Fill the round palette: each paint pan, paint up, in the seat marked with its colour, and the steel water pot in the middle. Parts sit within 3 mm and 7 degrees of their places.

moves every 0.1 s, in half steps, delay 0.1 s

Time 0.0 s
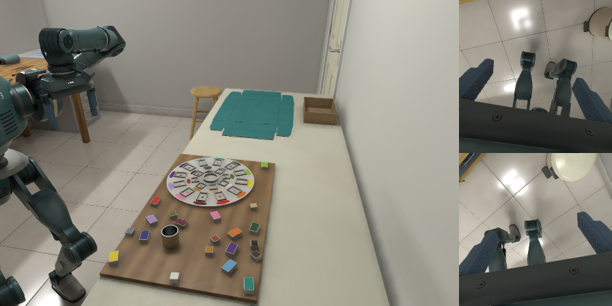C529 R354615378499600500441500419110e281572364 L396595463500600500441500419110e402553536

hold
B502501503
B506503511
B512505522
B518508533
B524511544
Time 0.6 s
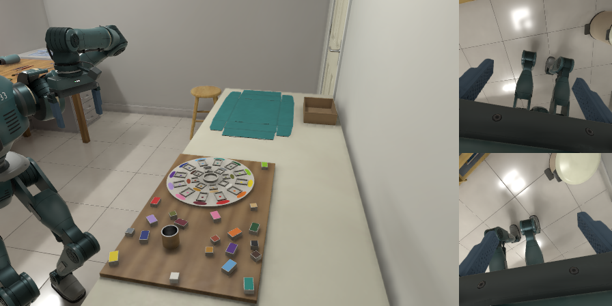C529 R364615380500600500446500416110e292572363 L401595467500600500445500416110e404553541

B530514553
B534516562
B537518568
B540520575
B543522579
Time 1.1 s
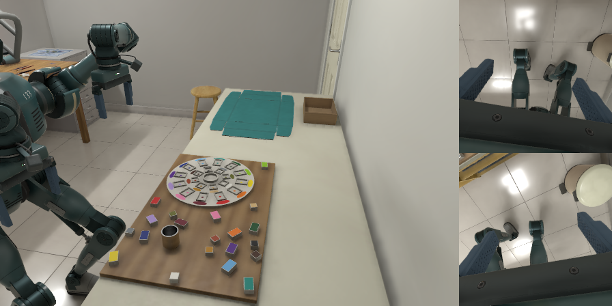C529 R407615396499600500466500406110e341572363 L424595489500600500466500406110e410553562

B545523582
B545523583
B544523583
B543522581
B542521577
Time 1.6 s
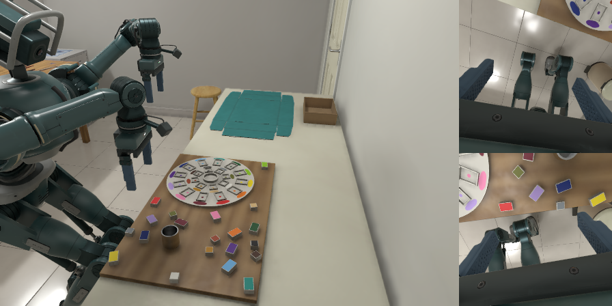C529 R456615431499600500495500400110e402572380 L444595525500600500495500400110e409553590

B540519573
B536518566
B531516559
B526513550
B522510540
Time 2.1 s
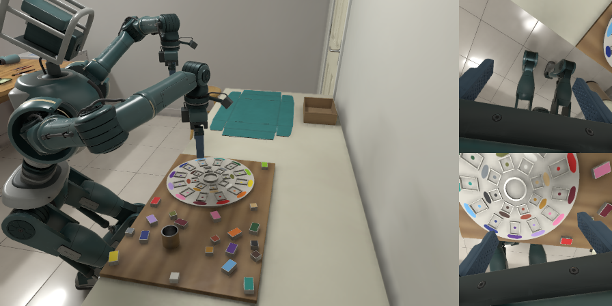C529 R485615468499600499518499402110e445572405 L452595557500600500518500402110e403553612

B516507529
B510504517
hold
hold
hold
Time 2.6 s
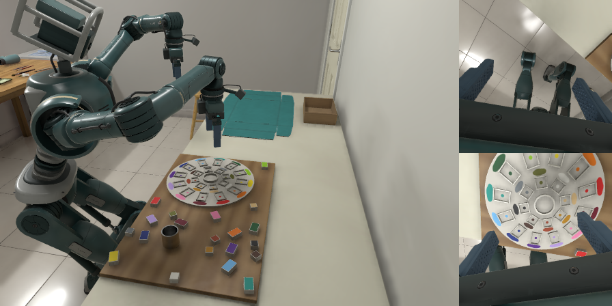C529 R491615478500600499524499403110e455572413 L453595564500600500524500403110e401553617

hold
hold
R501504478500510500491
R502510452500522500481
R503516426500532500500
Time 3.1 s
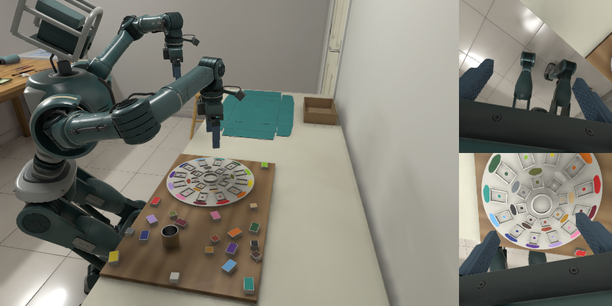C529 R491616473500600500517500401097e452573410 L453595564500600500524500403110e401553617

R504518410500538500485
R506520401500540500500
R504522400500540500490
R503524402500540500500e452522449
R506524401500540500490
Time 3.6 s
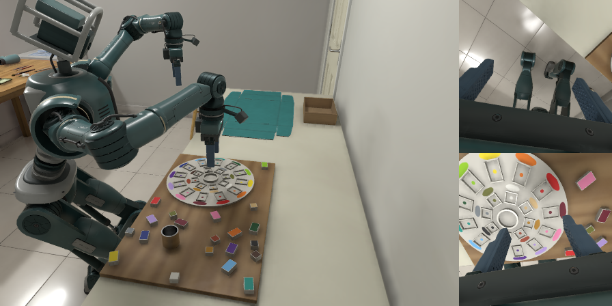C529 R492620451500600500485500401072e444579397 L453595564500600500524500403110e401553617

R506526401500540500500
R506530401499540502490
R505532403499540502500
R503532405500538500490
R504538407498538499500
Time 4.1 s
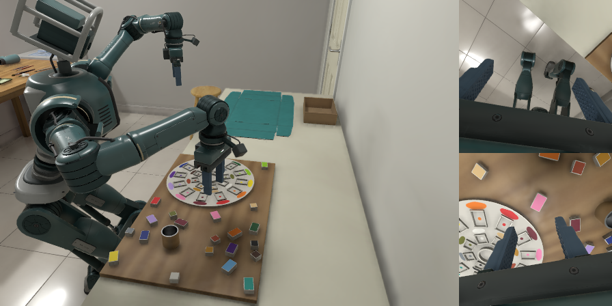C529 R494629423499600500448500414045e430587386 L453595564500600500524500403110e401553617

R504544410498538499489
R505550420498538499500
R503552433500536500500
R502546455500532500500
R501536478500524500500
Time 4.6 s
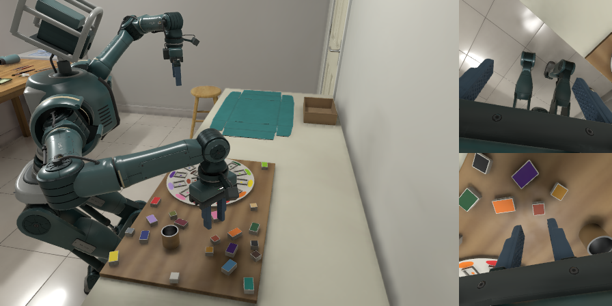C529 R495641404500600500423500436034e423593382 L453595564500600500524500403110e401553617

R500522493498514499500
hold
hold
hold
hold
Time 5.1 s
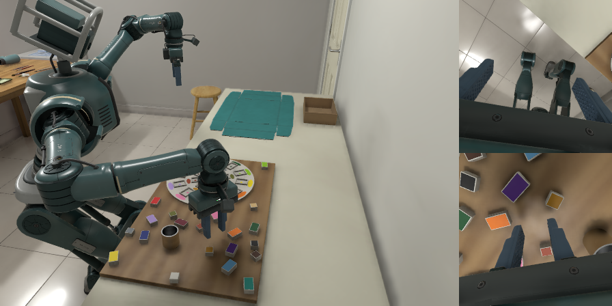C529 R495644403500600499419500441034e423593381 L453595564500600500524500403110e401553617

hold
hold
R486502517500498500492
R469504537
R455506554
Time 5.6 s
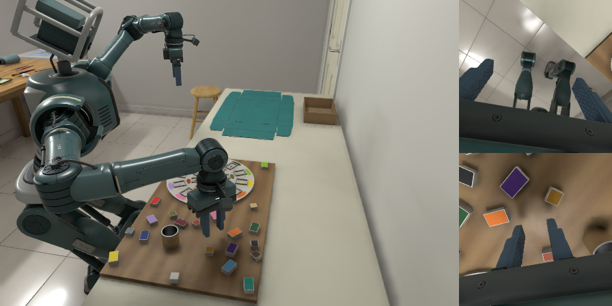C529 R493644406500600499420500440027e422593381 L453595564500600500524500403110e401553617

R449506559502498501500
R454506551
R468504536
R485502519
hold
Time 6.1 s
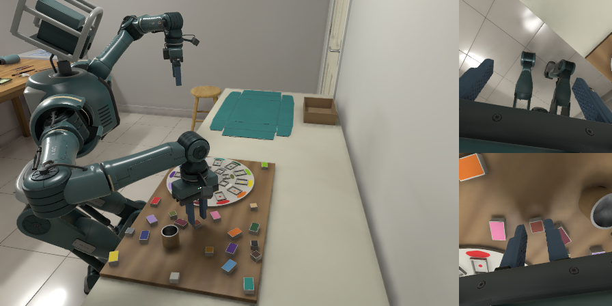C529 R482645418500600500421500439026e418595379 L453595564500600500524500403110e401553617

hold
R500500500
R500502500
R500512500
R497520500499502502500
R497522500
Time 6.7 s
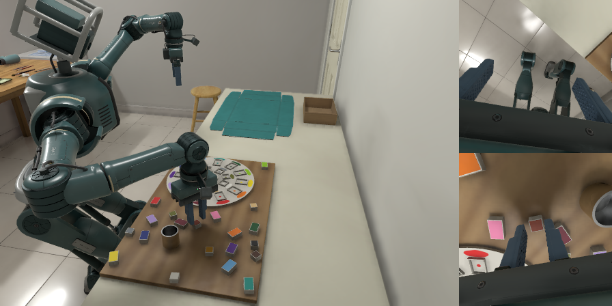C529 R482647418500600500421500439026e418595379 L453595564500600500524500403110e401553617

R500516500
hold
R500502500
R500500500501500498489
hold
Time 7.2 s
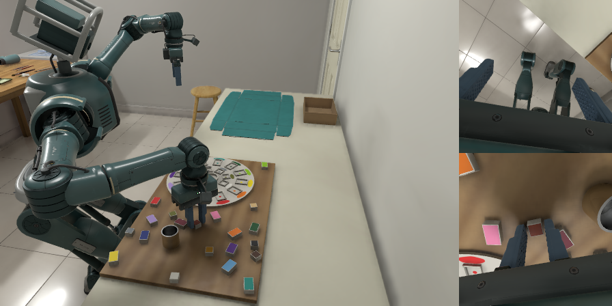C529 R482649418499600500420499440020e418596379 L453595564500600500524500403110e401553617

hold
hold
R500498500
R500486500
R499472504
R498464523499506502500
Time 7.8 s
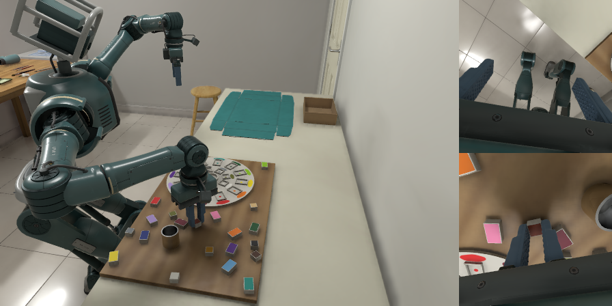C529 R482647418500600500420500440018e417596379 L453595564500600500524500403110e401553617

R496466548499512502500
R493474576500518500500e535480517
R489486595500522500500e547470523
R488494604500526500500
R490498605500526500500
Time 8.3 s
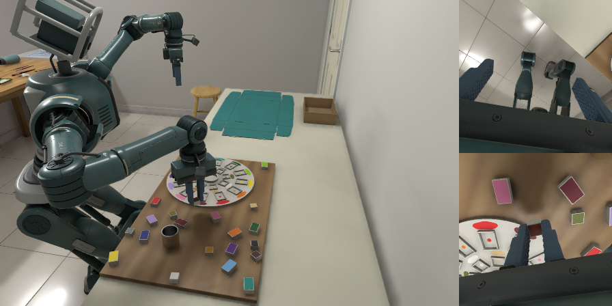C529 R480641435500600499412499452018e425591382 L453595564500600500524500403110e401553617

R490502605500526500500
R490504605500526500500
R489508600503524500500
R491512589503522500500
R493514569502516501500
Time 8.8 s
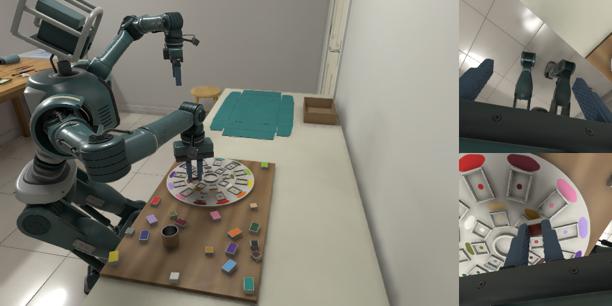C529 R477642461500600499404499472018e441585393 L453595564500600500524500403110e401553617

R496514548500512500500e532488535
R497510525e515490518
hold
hold
hold
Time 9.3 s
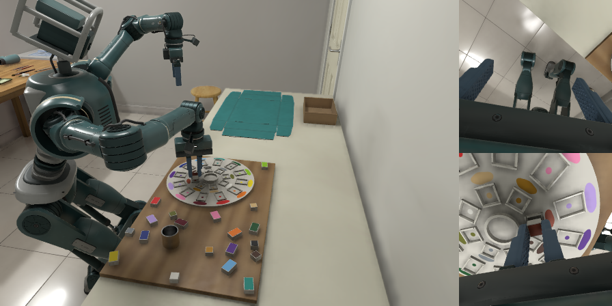C529 R476645470500600499402499479018e448582401 L453595564500600500524500403110e401553617

hold
R500506500
R500510500
R498514499
R500514500500500500510
R500510500500500500508
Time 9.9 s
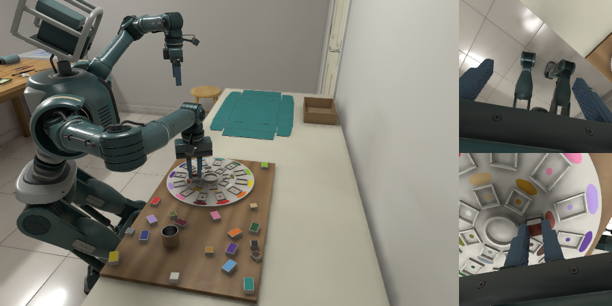C529 R476647470500600499402499479018e448583401 L453595564500600500524500403110e401553617

hold
hold
R500498500
R500486500
R498472496500502500510
R486474485500506500500
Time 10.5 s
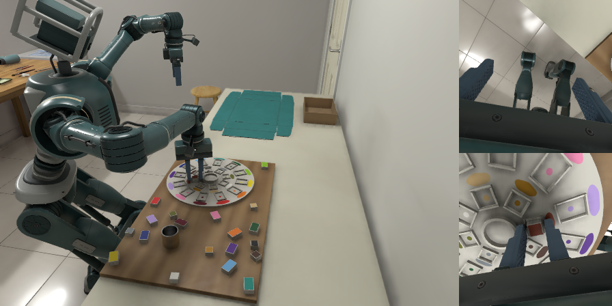C529 R476646470499600499402499479026e448583400 L453595564500600500524500403110e401553617

R469486468500514500500
R451494448500522500500
R439498433500528500500
R433500429500530500500
R433502429500530500500
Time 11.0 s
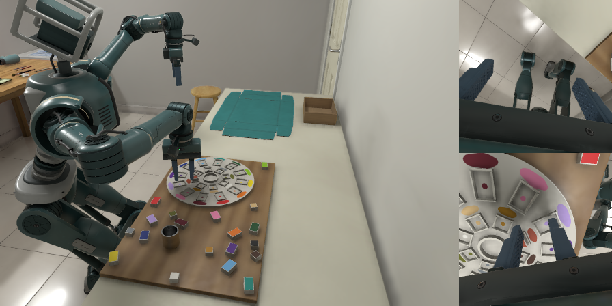C529 R465643458500600500400500497036e433588387 L453595564500600500524500403110e401553617

R437504434499528502500
R442508440499526502500
R457510453499520502500
R470510467500514500500
R484508484
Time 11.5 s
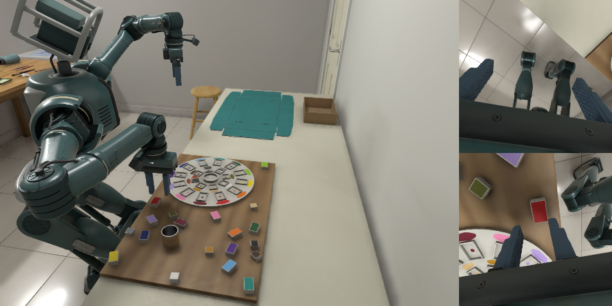C529 R451644443500600499402500519036e413597378 L453595564500600500524500403110e401553617

R493504495
hold
hold
R500512500
R501522498500502500492
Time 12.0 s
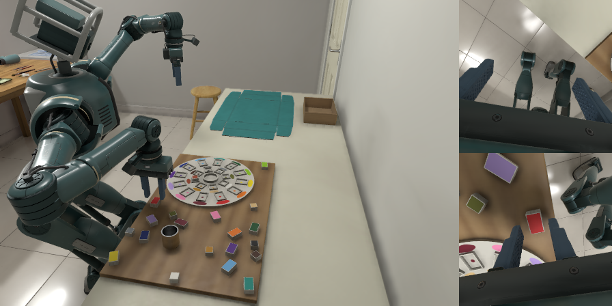C529 R450646441500600499402500520036e411598377 L453595564500600500524500403110e401553617

R500522497
R500516500
hold
hold
R500500500
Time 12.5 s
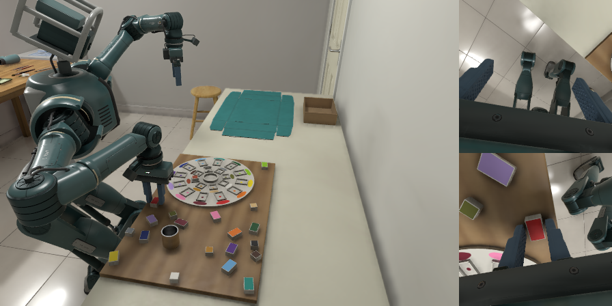C529 R450649441500600499402500521028e411598377 L453595564500600500524500403110e401553617

R500500500500500500488
hold
hold
hold
R500492500
R500480500
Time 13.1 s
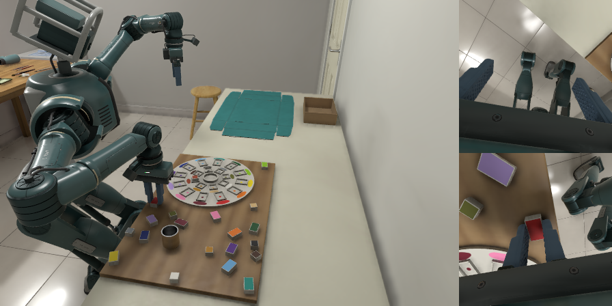C529 R450649441500600499402500521020e411598377 L453595564500600500524500403110e401553617

R512468501500496500500
R531464505500488500500
R556468507500480500500
R578480511500474500500
R591490513500470500500e567464530
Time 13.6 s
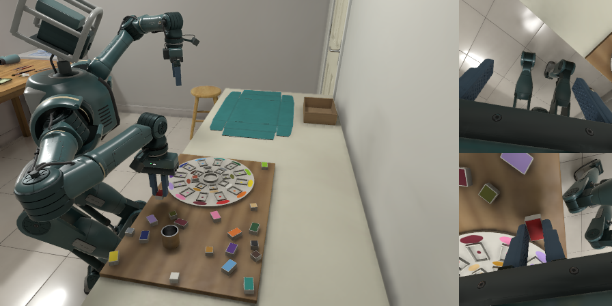C529 R458642442500600499401500511020e420594380 L453595564500600500524500403110e401553617

R596498513500470500500e566464532
R598500513501468498500e562470534
R597504512500468500500e561474538
R592506511500470497500
R587508512500472497500
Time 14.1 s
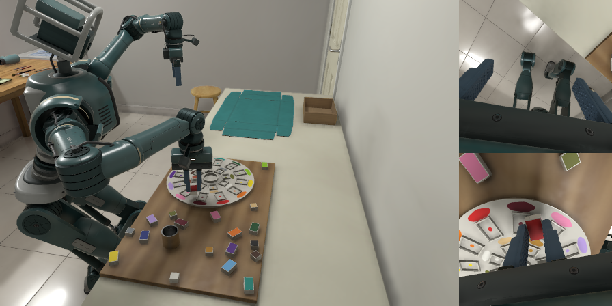C529 R482642446498600500401498483020e436586389 L453595564500600500524500403110e401553617

R572514509500476497500
R554516506500482500500
R532514503500488500500
R513506502
R503502500
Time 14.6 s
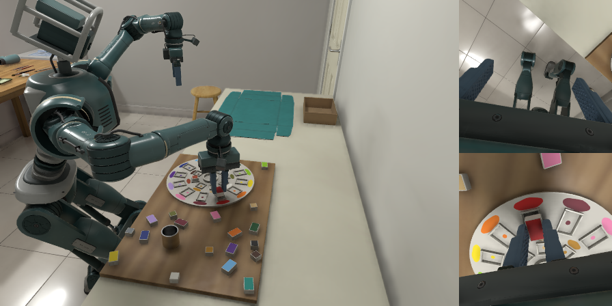C529 R497645448499600499406499467020e444585396 L453595564500600500524500403110e401553617

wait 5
R498500499
hold
hold
hold
R502506501
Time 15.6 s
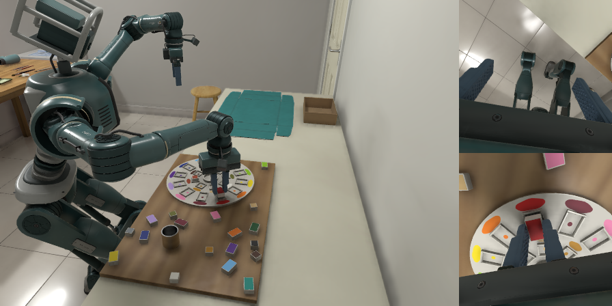C529 R497645448499600500406499467020e443586395 L453595564500600500524500403110e401553617

R502512501
R500514500
R500514500500500500510
R500510500500500500508
R500504500
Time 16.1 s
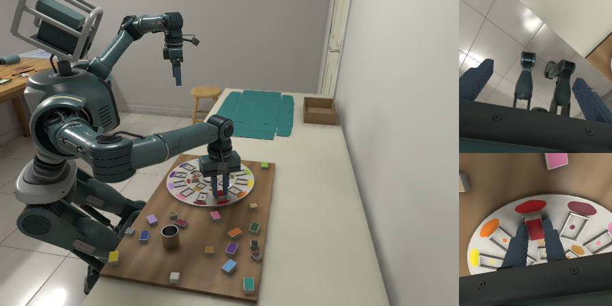C529 R497648448499600499406499467027e444586395 L453595564500600500524500403110e401553617

hold
R500496500
R500484500
R503474500500500500506
R519476491500504500500
R537486482500508500500
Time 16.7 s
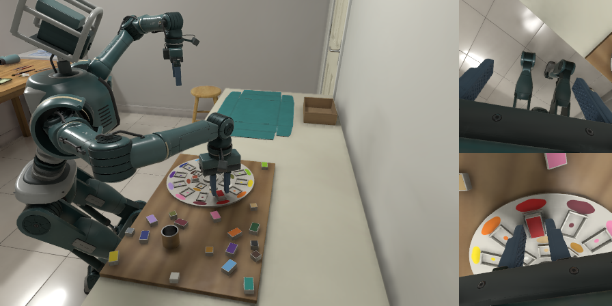C529 R497644448499600499406499467034e444585396 L453595564500600500524500403110e401553617

R559494471500514500500
R576500465498518499500e527492528
R580504463500520497500
R573506466500518497500
R557510471500514500500
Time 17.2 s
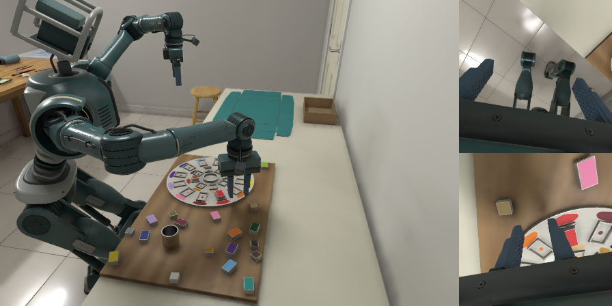C529 R514644440500600500402499481034e450585403 L453595564500600500524500403110e401553617

R540510482500508500500
R520508492
R507502497
hold
hold
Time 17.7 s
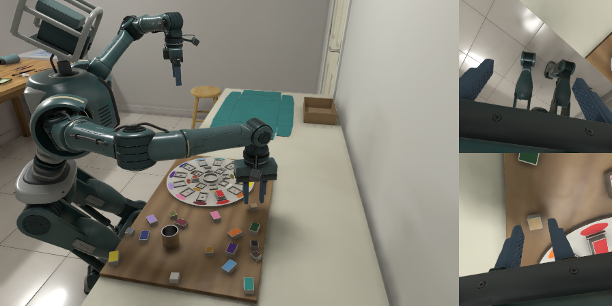C529 R521645437499600500401499486034e453585406 L453595564500600500524500403110e401553617

R500512500500502500500
R501524498500502500492
R501526498
R500516500
R500506500
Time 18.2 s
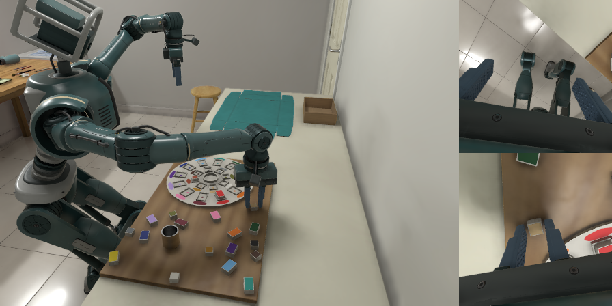C529 R521650437499600500401499487026e453587406 L453595564500600500524500403110e401553617

hold
R500502500500500500488
hold
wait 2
R500498500
R500486500
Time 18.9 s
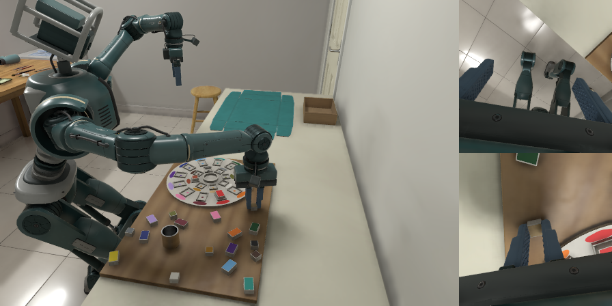C529 R521650437499600500401499487018e453587406 L453595564500600500524500403110e401553617

R496474502
R484464513500498500500
R466464527
R446474543500496500500
R430484554500496500500
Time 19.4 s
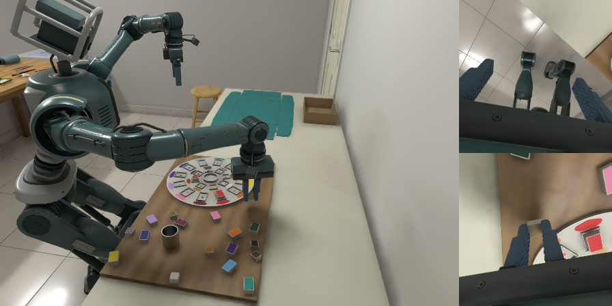C529 R517643441500600500401500486018e451584403 L453595564500600500524500403110e401553617

R423496561500494500500e481488482
R423502561
R425508558500496503500
R433512551500496503500
R448514539502496501500
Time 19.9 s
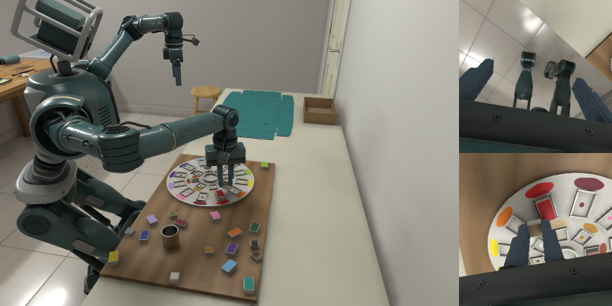C529 R499642454500600499402500482018e447583400 L453595564500600500524500403110e401553617

R464516526
R482510515
hold
hold
hold
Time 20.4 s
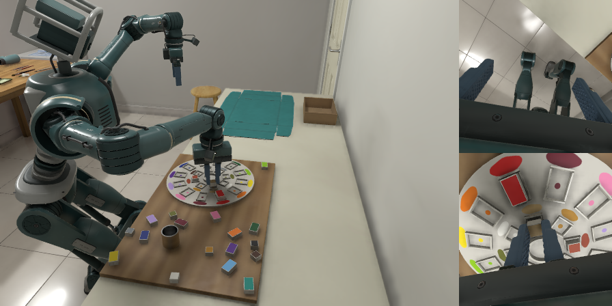C529 R491645460500600500402500480018e447584399 L453595564500600500524500403110e401553617

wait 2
R500506500
R501512498
R501516498
R501514498500498500510
R500508500500498500508
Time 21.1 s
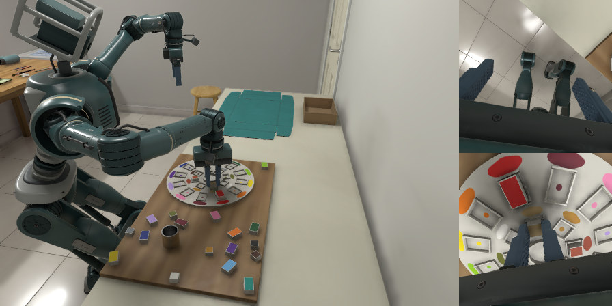C529 R491648460500600500402499480024e447585399 L453595564500600500524500403110e401553617

hold
hold
R500498500
R500486500
R497472498500500500506
R485474482500498500500
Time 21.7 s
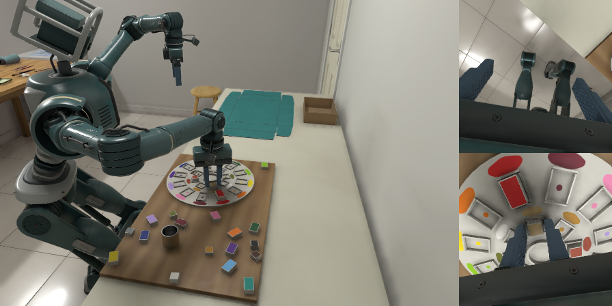C529 R491645460500600500402500479027e447584399 L453595564500600500524500403110e401553617

R470486462500492500500
R452494440500488500500
R438496425500484500500
R431500417500484500500
R431504417499484502500
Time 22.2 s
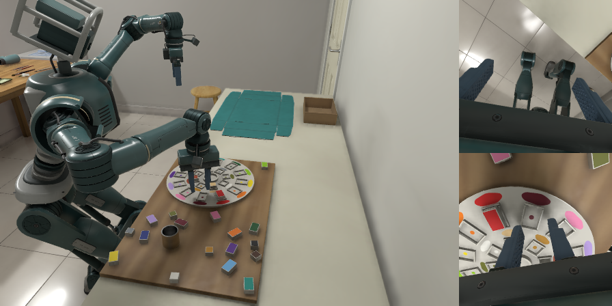C529 R480643446500600500405500470034e436587389 L453595564500600500524500403110e401553617

R436506421499484502500
R442508430499484502500
R453510445499488502500
R469510461499492502500
R485508480
